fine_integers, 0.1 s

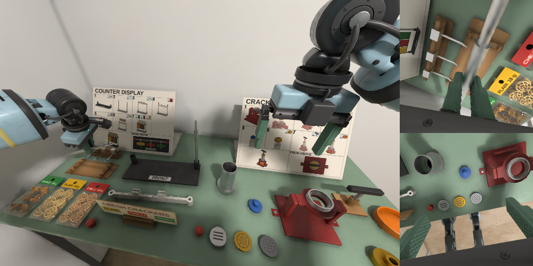R 471 -131 295, 0 0 -100, 0 -100 0, 110. L 548 503 119, 11 23 -97, -98 -16 -15, 13. Base. Camera 211 15 495, 80 13 -59, 17 -99 0
47108,-13133,29455,-31410,0,1,11000,54775,50324,11864,-22151,18615,926,1284,0,0,0

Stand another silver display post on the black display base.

47122,-13136,29444,-31415,-1,-1,11000,54792,47842,16019,-24240,18035,-2192,0,1,19,1
